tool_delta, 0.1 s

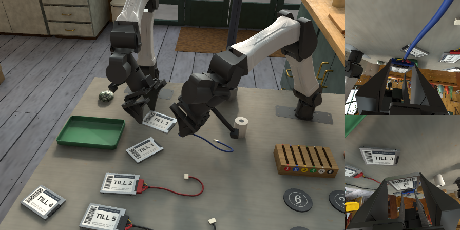R -85 588 753, 48 84 -25, 48 -1 88, 69. L 44 588 680, -57 75 33, -47 2 -88, 45. Camera 687, 0 62 79, 100 0 0

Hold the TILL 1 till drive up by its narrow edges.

R500500500500500500490 L494503507498496502490
